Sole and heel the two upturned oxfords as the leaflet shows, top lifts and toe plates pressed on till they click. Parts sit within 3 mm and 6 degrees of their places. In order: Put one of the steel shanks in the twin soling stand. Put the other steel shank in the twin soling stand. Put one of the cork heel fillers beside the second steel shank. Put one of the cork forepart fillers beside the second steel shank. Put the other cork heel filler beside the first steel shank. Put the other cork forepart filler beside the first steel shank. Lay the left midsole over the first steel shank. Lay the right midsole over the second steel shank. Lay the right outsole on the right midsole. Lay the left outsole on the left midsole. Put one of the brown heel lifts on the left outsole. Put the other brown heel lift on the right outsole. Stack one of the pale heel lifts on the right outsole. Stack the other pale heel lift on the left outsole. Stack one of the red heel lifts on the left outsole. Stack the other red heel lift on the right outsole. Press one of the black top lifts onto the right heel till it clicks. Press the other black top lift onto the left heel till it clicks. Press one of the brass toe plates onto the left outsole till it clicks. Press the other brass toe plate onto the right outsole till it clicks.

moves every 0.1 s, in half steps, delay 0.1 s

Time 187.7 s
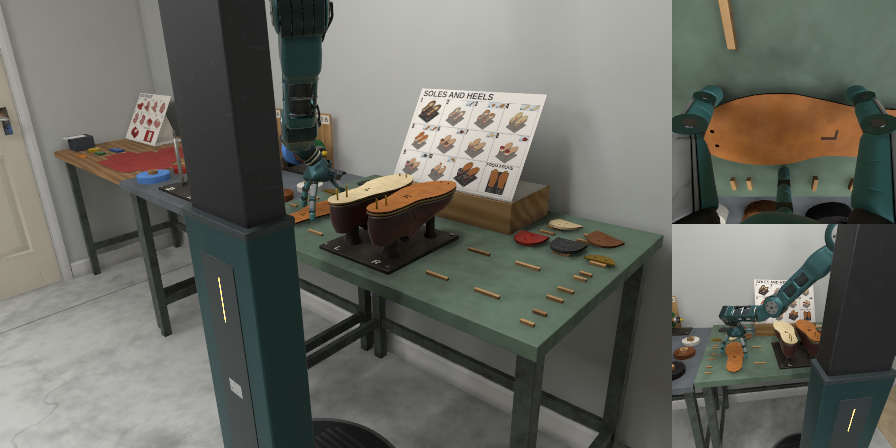C521 R479633640500600499403500477148t500416652i573542652m427542653e472554575

hold
hold
hold
Rt500506500i495497500m504498500
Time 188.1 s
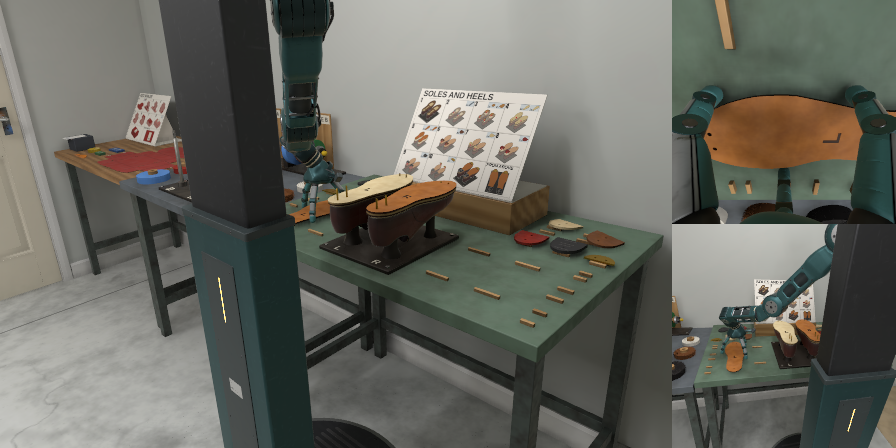C521 R479633640500600500403500477148t500416652i573542652m427542653e472554575

hold
Rt500506500i495497500m504498500
Rt500503500i496497500m504498500
Rt500503500i495497500m504498500
Ri495497500m504498500
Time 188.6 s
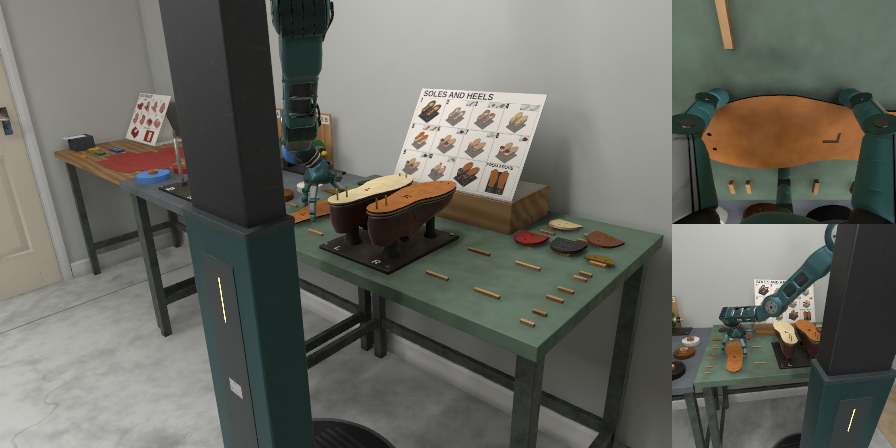C521 R479633640500600500403500477136t500423652i565537652m434538653e472554575

Ri499499500m499500500
Rt500502501i496498501m504497501
Rt500504502i493496502m509495502
hold
R502496501t500506501i492496501m510494502
R502490501
